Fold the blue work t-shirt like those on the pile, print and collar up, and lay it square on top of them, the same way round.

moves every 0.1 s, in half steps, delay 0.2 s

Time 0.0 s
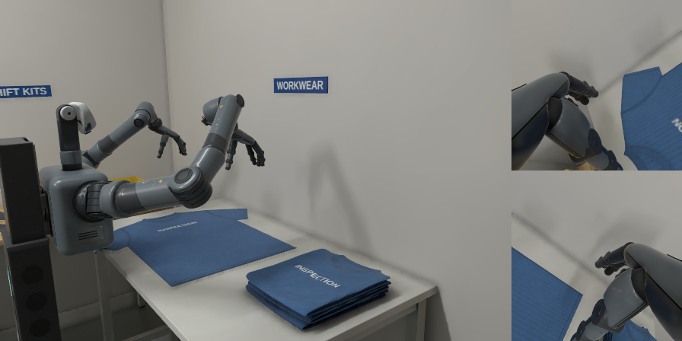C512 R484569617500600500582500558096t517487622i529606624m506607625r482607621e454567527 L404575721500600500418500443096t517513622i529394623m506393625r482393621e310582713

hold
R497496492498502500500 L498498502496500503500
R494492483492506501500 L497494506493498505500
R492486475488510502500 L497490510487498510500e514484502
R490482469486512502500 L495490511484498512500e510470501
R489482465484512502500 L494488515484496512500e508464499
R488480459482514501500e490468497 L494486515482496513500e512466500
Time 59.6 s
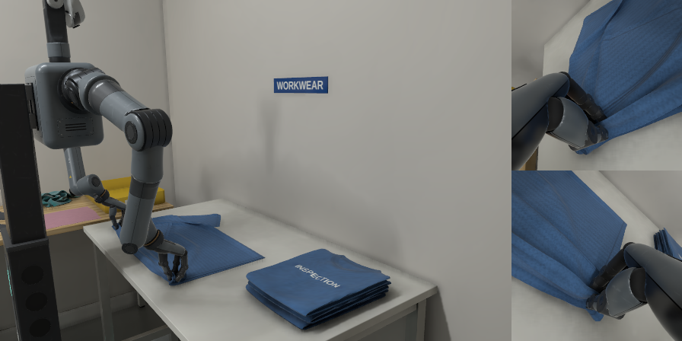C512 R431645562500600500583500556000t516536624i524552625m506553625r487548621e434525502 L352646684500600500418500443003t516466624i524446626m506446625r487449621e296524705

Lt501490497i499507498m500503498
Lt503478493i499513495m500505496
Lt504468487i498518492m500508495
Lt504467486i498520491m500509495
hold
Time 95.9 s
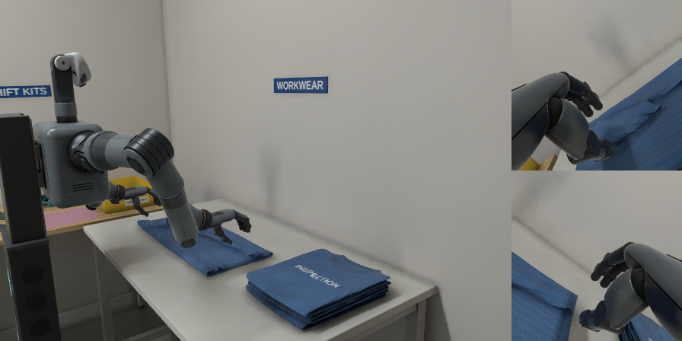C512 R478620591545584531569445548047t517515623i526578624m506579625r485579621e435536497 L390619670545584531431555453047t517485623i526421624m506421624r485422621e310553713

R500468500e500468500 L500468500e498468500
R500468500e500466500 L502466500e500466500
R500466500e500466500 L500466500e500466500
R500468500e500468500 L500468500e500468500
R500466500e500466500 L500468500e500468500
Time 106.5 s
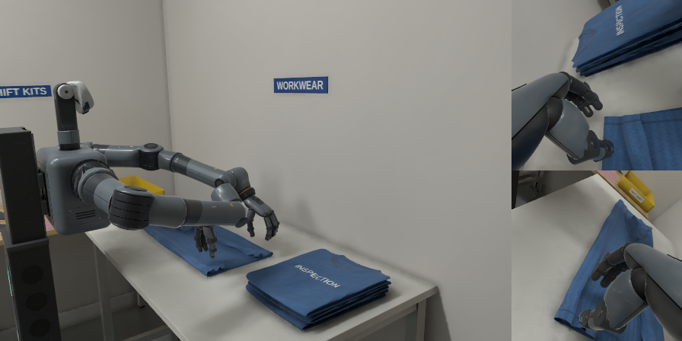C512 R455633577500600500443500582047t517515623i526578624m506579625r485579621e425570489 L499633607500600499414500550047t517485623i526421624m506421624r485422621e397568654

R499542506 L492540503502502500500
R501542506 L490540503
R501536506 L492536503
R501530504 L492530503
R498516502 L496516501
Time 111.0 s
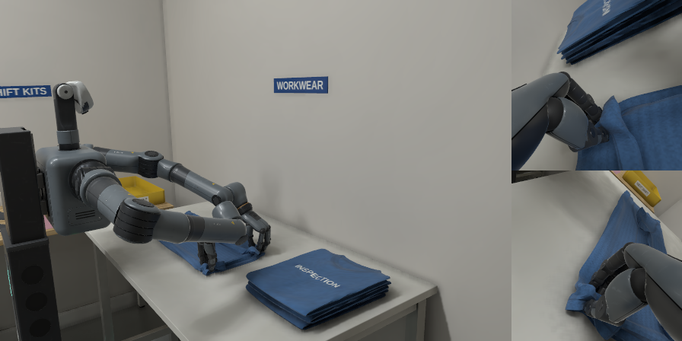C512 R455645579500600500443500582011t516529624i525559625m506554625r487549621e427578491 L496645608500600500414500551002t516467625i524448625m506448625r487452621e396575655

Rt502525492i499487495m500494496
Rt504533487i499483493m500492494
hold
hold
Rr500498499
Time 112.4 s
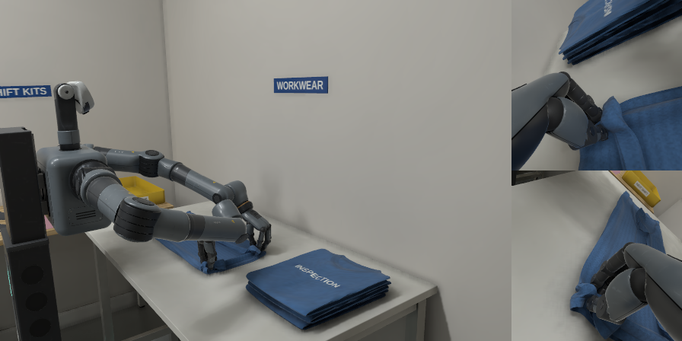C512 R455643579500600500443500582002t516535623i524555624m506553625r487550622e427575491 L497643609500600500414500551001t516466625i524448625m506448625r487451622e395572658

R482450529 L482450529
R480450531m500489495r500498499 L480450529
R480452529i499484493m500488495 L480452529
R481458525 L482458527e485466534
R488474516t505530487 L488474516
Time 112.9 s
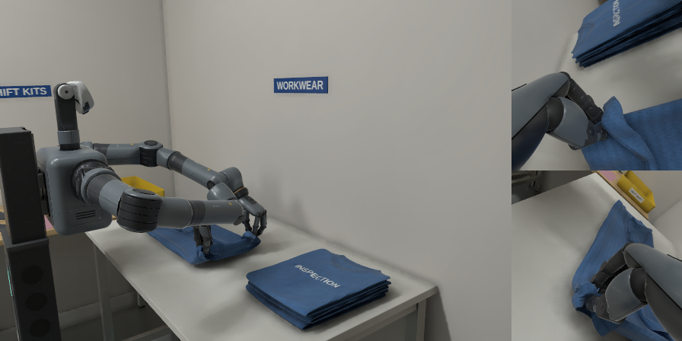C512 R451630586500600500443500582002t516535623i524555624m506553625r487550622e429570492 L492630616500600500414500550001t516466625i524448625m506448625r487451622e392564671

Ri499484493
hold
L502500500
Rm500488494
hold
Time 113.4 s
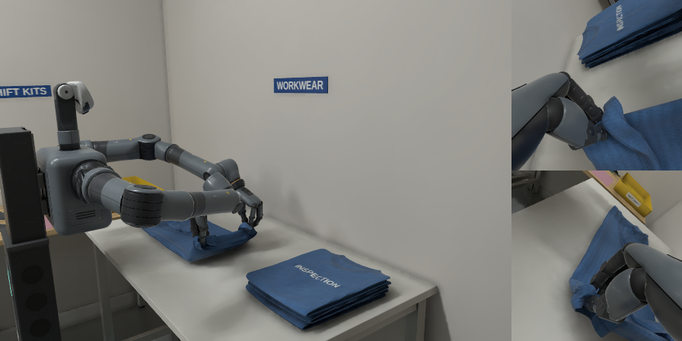C512 R449626589500600500443500582002t516534623i524554624m506553626r487549622e430569493 L490626619500600500414500550001t516466625i524448625m506448625r487451622e391561673

hold
hold
hold
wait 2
R490486516502500500500 L491484511
R482472529 L483470523
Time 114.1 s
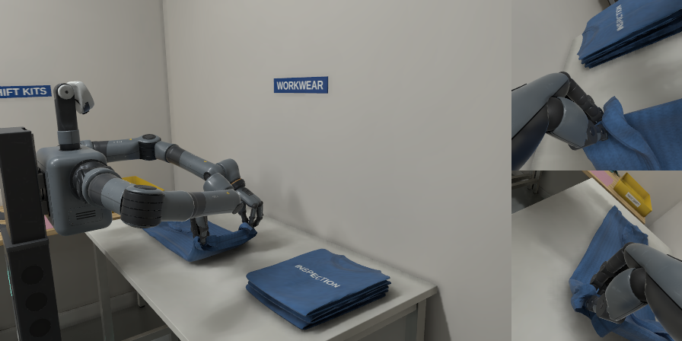C512 R449626589500600500443500582002t516534623i524554624m506553626r487549622e430569493 L490626619500600500414500550001t516466625i524448625m506448625r487451622e391561673

R473458540 L475456538
R468448547 L468448545
R465440553 L463438552500502500500e462460550
R461434556 L461432556
R458430558 L458430558
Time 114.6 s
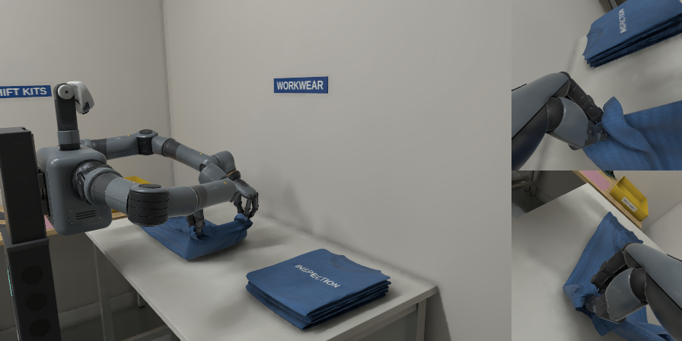C512 R443616598500600500443500582002t516534623i524554624m506553626r487549622e436570498 L484616627500600500414500550001t516466625i524448625m506448625r487451622e384553684

R456428563 L456430561
R458426562 L456426563
R458424562 L458424562e446466536
R456424563 L456424561e446466532
R456426563 L456426561e446472530
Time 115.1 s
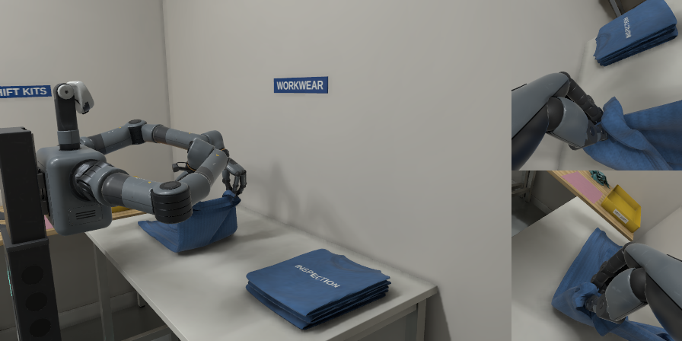C512 R432597613500600500443500582002t516534623i524554624m506553626r487549622e449572514 L473597643500600500414500551001t516466625i524448625m506448625r487451622e369545696

R456428563 L456428563e449478525
R456430563 L456430563500500500500e449482523
R456436561500500498500 L456434563496500499500e445488524
R456446561497500496500 L456444563491500495500e441496526
R454464563495500497500 L455462565489500493500e437504527
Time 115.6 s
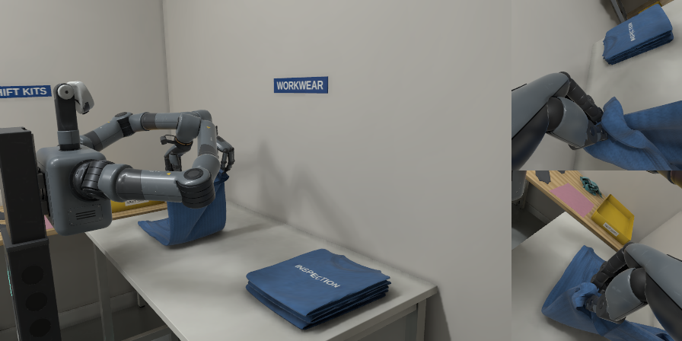C512 R420578630500600500443501582002t516534623i524554624m506553626r487549622e458566539 L462578659501600500414501551001t516466625i524448625m506448625r487451622e355539704

R455486565495500497500 L453486567491500493500
R455518565495500497500 L453518567491500493500
R456548563495500495500i499484493 L454548563489500493500
R458568560495500495500 L458568560489500493500
R460574560495500497500 L458574562491500493500
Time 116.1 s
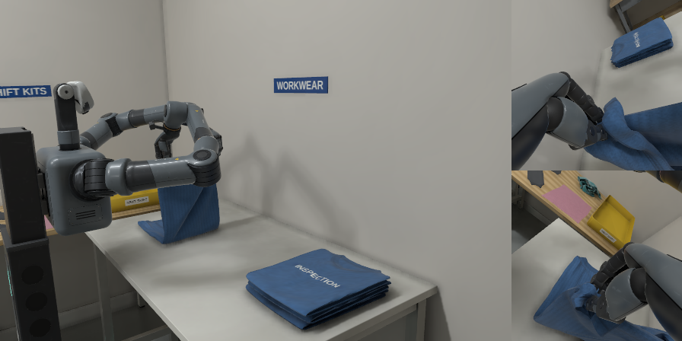C512 R408575647504600494443507582002t516534623i524554624m506552626r487549622e459560562 L450575676507599490414511550001t516466625i524448625m506448625r487451622e337544711

R460576560495500497500 L458576560491500493500e443526510
R458576558495500497500 L456576561489500493500
R458576558495500497500 L456574559489500495500
R458578560495500495500 L456574561491500495500
R460576560495500495500e470494563 L458574560491500493500
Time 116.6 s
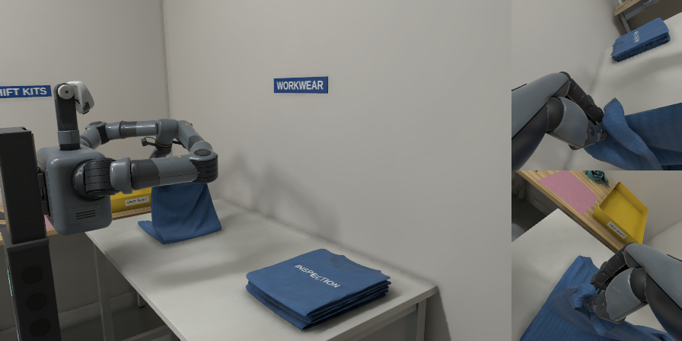C512 R397594663507599488444514582002t516534623i524554624m506552626r487549622e454564580 L439595693513597480415522549001t516466625i524448625m506448625r487451622e322552714

R460574558497500496500e468472557 L458574560491500493500
R462574558497500496500t505531487e462484560 L458574560491500493500
R462574558495500497500e456510563 L458572558491500493500
R463570556495500497500 L459568556491500493500
R465568553497500496500i499484493 L461568552489500493500r500502499
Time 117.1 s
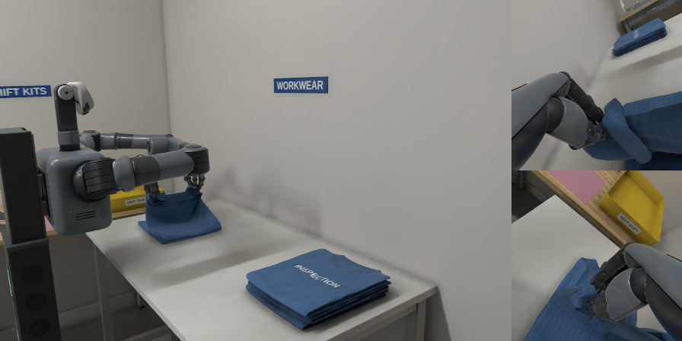C512 R386614679512598483445521581002t516534623i524554624m506552625r487549622e443562598 L428614708519594471417531546001t516466624i524448625m506448625r487451622e315561714

R466560549497500496500 L464560549489500493500
R468556545495500497500 L468556545491500493500e489564495
R473548540495500497500t505532486m500488494 L471548540491500493500e491568493
R476538534495500497500 L473542536491500493500e499556494
R482528527495500495500e455502528 L480528529491500493500e503546494
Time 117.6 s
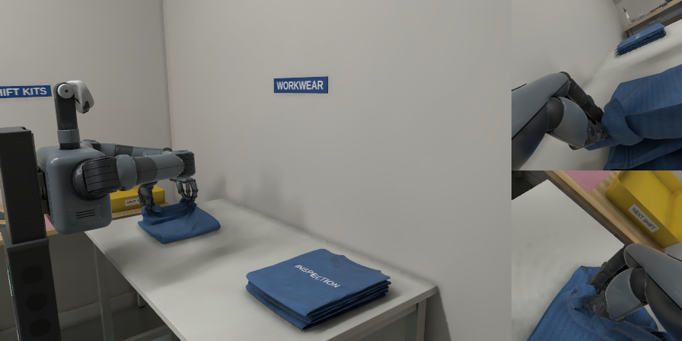C512 R377631692515596478445527579002t516534624i524554624m506552625r487549622e429569612 L418631721526589462420541543001t516466624i524448625m506448625r487451622e313575713

R485524520495500495500e459492526 L485524520489500493500e505546491
R490514516497500496500e468488519 L490514514491500493500e505536493
R495508509495500497500e476490513 L493510507491500493500m500510495e503526494
R498502502 L496506503
L500502500
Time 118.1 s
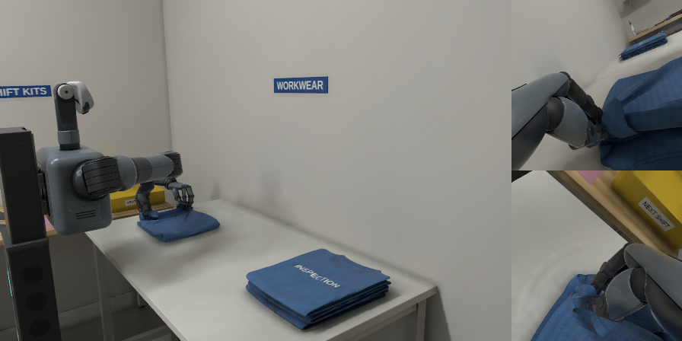C512 R373637698519595473447533578002t516534624i524554624m506552625r487549622e418568618 L414637727531583454423550539001t516465624i524448625m506448625r487450622e314585712

hold
hold
R500500500
hold
R498500502502500502500
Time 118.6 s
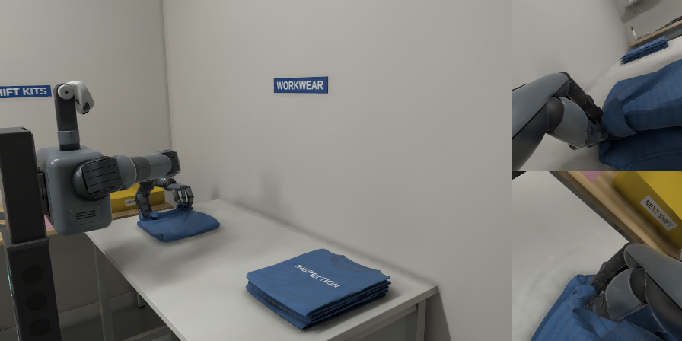C512 R373637698519594472447534578002t516534624i524554624m506552625r487549622e418568618 L414638727532582453423552538001t516465624i524448625m506447625r487450622e314586712

R493502507507500505500 L497500496500498498500
R491504509509500507500e506496497 L497500492e487510496
R489502510509500507500e504492499 L495502493e487514494
R491500509506500503500 L497502492e494510497
Le498504498
hold
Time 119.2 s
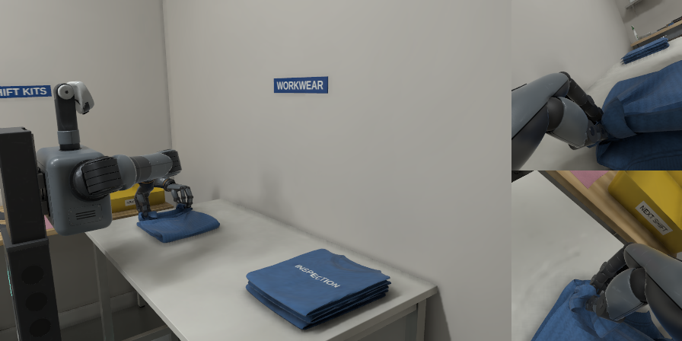C512 R370638700515596478445527579002t516534624i524554624m506552626r487549622e419567618 L413638726533582453423552537001t516465624i524448625m506447625r487450622e312588711

hold
hold
hold
R500498498500500502500t505531487 Lm500510495r500502499
Rt503520493i500493497m500497497r499506500e502492500 L498498500498500502500t503478491i499510495m500501497r499494500e500508498
R498498500t502499499i501511501m500513500r498520502 L498498502t501501498i501490500m500486500r499484501e499512496
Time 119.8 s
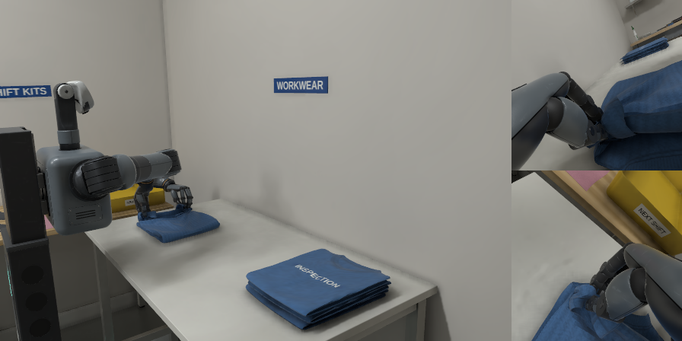C512 R370638701515597479445526580002t516534624i524554624m506552626r487549622e419567618 L413638726533582453423552537001t516465624i524448625m506447625r487450622e312588711

R498498502t501483500i502524501m500526501r497530501e496488503 L496498503t501518499i502476499m500481500r498476501e497510496
R498496502t501478500i502522500m500521499r498520499e496486501 L497496505t501523500m500478500r498477499
R498494502t500479500i502517499e496488501 L497494505t500521500i502482499m500484499
R498494502t500492500i501506499m500506499r500504498e496488503 L499494504t500509500m500492500e500498500
R498494502m500503500e495488505 L497494505t500502500m500498500
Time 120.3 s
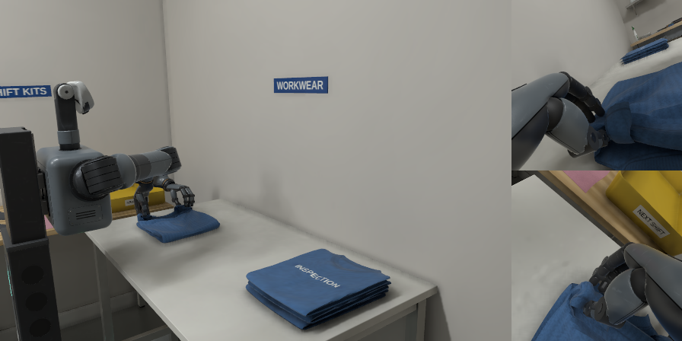C512 R370637701514597479445526580039t517519624i526575625m506575625r485575622e418564618 L412638727532582452423552536038t517481624i526426625m506426625r485426622e312589710

R498494502i500499500 L497494505t500499500
R498494502t500501500 L495492507
R498490502 L497490505
R500486502 L498488502
R500480500 L498482502
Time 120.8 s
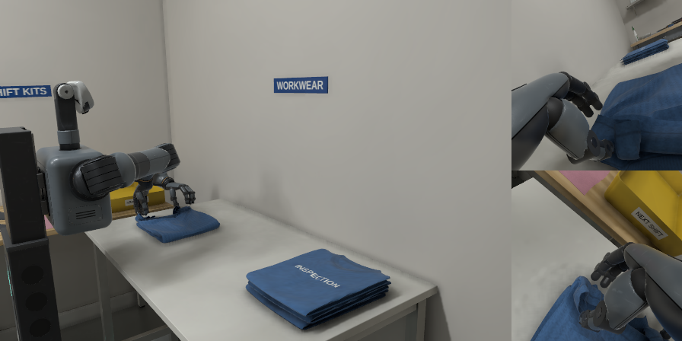C512 R369636702514597479445526579047t517514624i526578624m506578625r485578621e417562619 L411636728532582452423552537047t517485623i526421624m506422625r485421621e311589710

R500474500e503476495 L498474502
R500464498502500502500e504466497 L502462498502500502500
R502456498504500501500e507456493 L503454494506500503500
R505446495505500503500e512452488 L509446489509500505500
R507442489507500505500e522456483 L512442484509502507500
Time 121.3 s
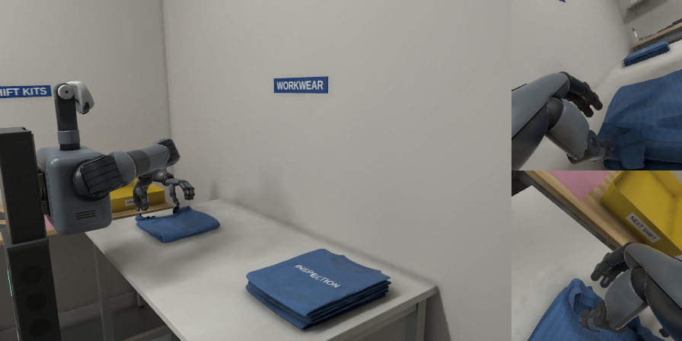C512 R369629702514597480445525580047t517515623i526578624m506578625r485578621e418555618 L411629729532583453422551537047t517485623i526421624m506422625r485421621e309584711

R512440482507500507500 L517438477511502509500
R518440473509500507500 L522438469513500508500
R524444466509500507500 L527442462514500510500
R523454464509500507500 L525452460514500510500
R517472475 L517470475509500507500
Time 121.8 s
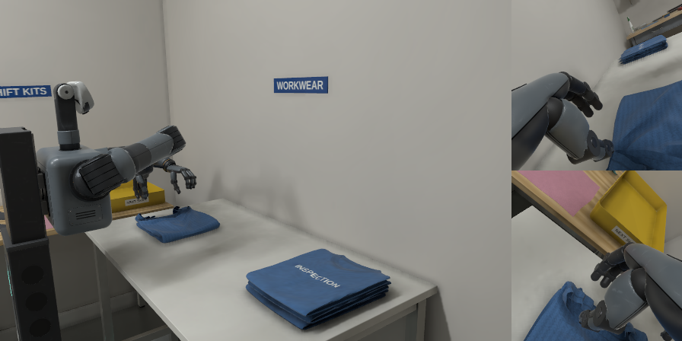C512 R372613698509599487444516581047t517515623i526578624m506578625r485579621e427544610 L415614723526589463419541542047t517485623i526421624m506422625r485421621e307575712

hold
hold
L498502502
hold
hold
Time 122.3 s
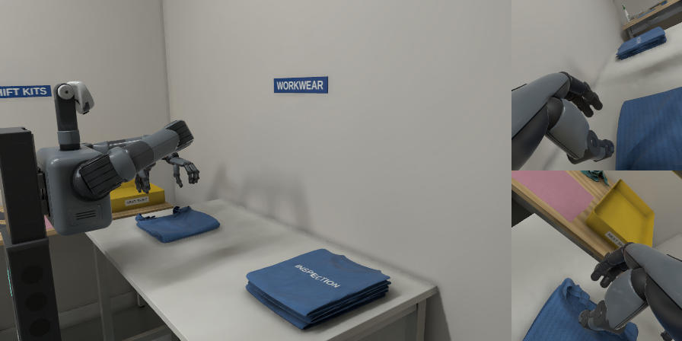C512 R375608694507599490444512582047t517515623i526578624m506578625r485579621e431542606 L418609720522592467418535544047t517485623i526421624m506422625r485421621e308572713

L501498496
R502500498 L501500496
hold
L500500500
hold
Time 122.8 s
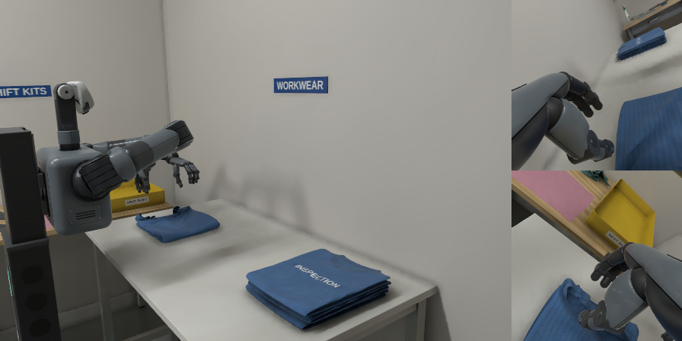C512 R375608693507599490444512582047t517515623i526578624m506578625r485578621e432542606 L418609719522592467418535544047t517485623i526421624m506422625r485421621e308572713

hold
B496500500
B485500500
B469500500
B456500499
R489494491502500500500 L491492491502500498500 B451500499
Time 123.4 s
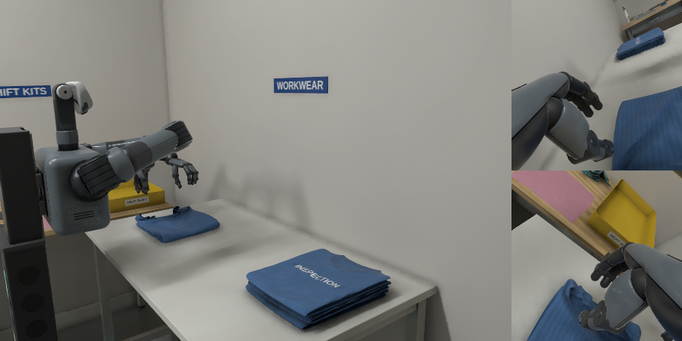C512 R371609691506599489444512582047t517515623i526578624m506578625r485579621e426542602 L414610716521592467417535544047t517485623i526421624m506422625r485421621e303572709

B457500499
B469500500
B486500499
L509508509 B498500495
B502500489
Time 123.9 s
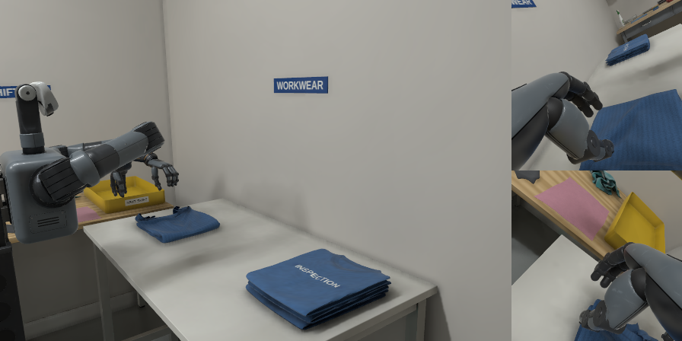C512 R353608678507599491444512582047t517515623i526578624m506578625r485578621e411542591 L397608704522592468418536545047t517485623i526421624m506422625r485421621e287572698

B501500480
L499496494 B500500472
R499498496 B500500464
B500500457
R504502501500502500500 L504502499 B500500450
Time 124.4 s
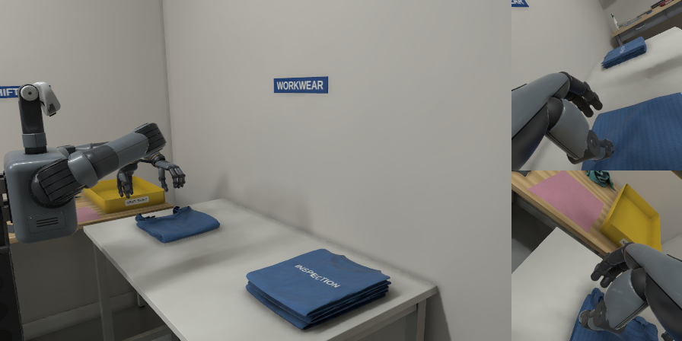C512 R363608676506599490450512586047t517515623i526578624m506578625r485579621e413542584 L408608698520592466422536551047t517485623i526421624m506422625r485421621e298572701

R502500500 B500500444
B500500439
B500500433
L502500498 B500500427
R502500498 B500500423
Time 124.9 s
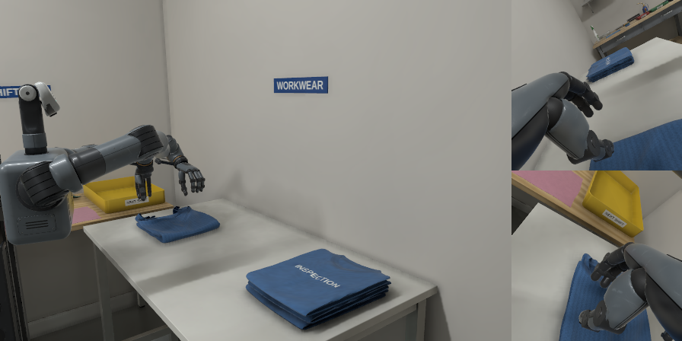C512 R385608664503599489470512595047t517515623i526578624m506578625r485579621e414542563 L433608675512592462434536566047t517485623i526421624m506422625r485421621e326572702

L502500498 B500500420
B500500418
B500500416
B500500414
B500500414
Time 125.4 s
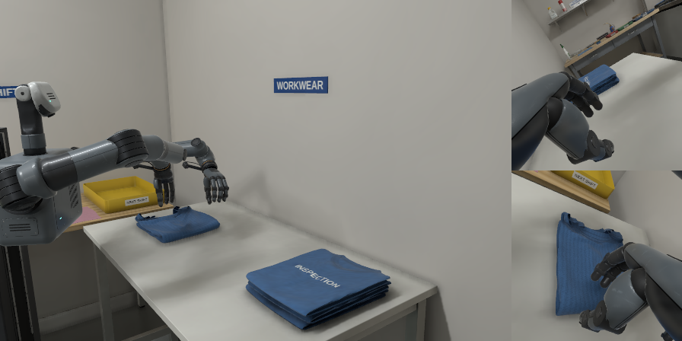C512 R409609640500599488499512599047t517515623i526578624m506578625r485579621e407542535 L459609637500592461456535583047t517485623i526421624m506422625r485421621e364572693

B500500415
B500500416
B500500417
B500500422
B500500426
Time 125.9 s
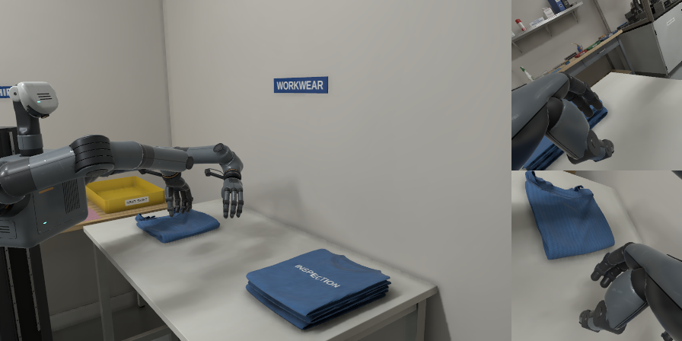C512 R426609608496599489530512595047t517515623i526578624m506578625r485579621e392542509 L473609589488592463484535592047t517485623i526421624m506422625r485421621e400572673

B500500430
B500500435
B500500441
B500500447
R500498502 L500498502 B500500453
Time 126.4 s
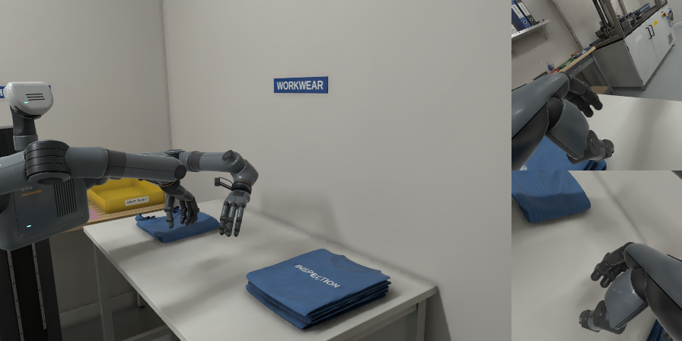C512 R432609579494599490553512584047t517515623i526578624m506578625r485578621e374542492 L472609549479592467508535593047t517485623i526421624m506422625r485421621e423572649

B500500461
L501500504 B500500468
R498500502 B500500476
B500500483
R501500504 L500498502 B500500492
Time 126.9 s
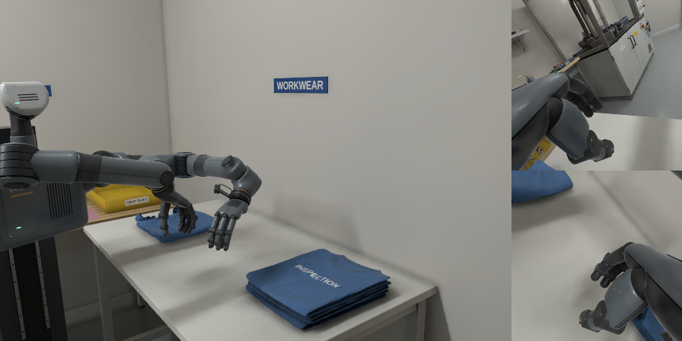C512 R432608563492599491564512576047t517515623i526578624m506578625r485578621e363542485 L468609528475592470521535591047t517485623i526421624m506422625r485421621e433572633

B503500498
R500500502 B512500501
B524500501
B535500500
L505506493 B545500499
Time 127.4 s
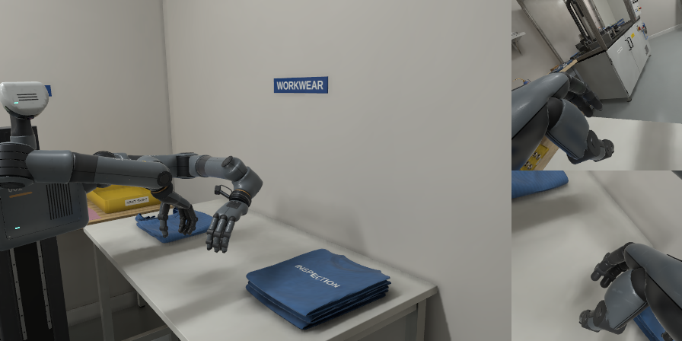C512 R435608559493599491565512575047t517515623i526578624m506578625r485579621e365542482 L471608524475592470522536591047t517485623i526421624m506422625r485421621e437572629

B554500499
B560500499
B563500499
B565500499
L500500500 B566500499
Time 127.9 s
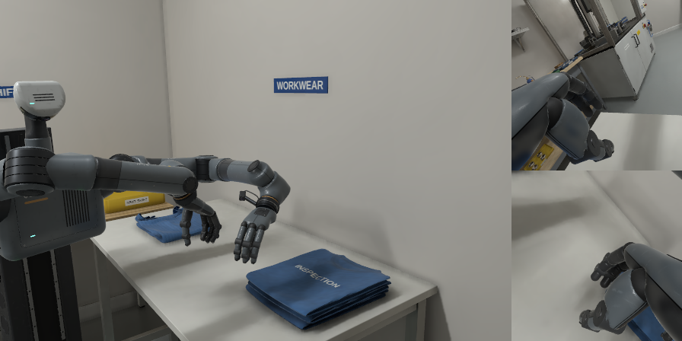C512 R457608539492599491566512575047t517515623i526578624m506578625r485579621e387542463 L493608504474592470522535591047t517485623i526421624m506422625r485421621e459572609

B562500499
B558500499
B550500500
B542500500
B531500500
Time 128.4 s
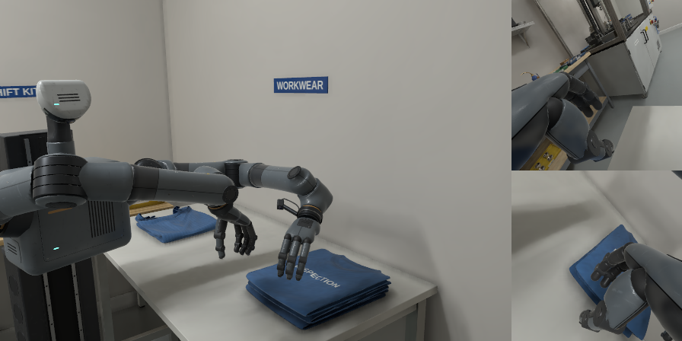C512 R482609518492599491566512574047t517515623i526578624m506578625r485579621e411542441 L517609482474592471523535591047t517485623i526421624m506422625r485421621e484572588

B520500500
hold
B501500504
B500500510
B501500519
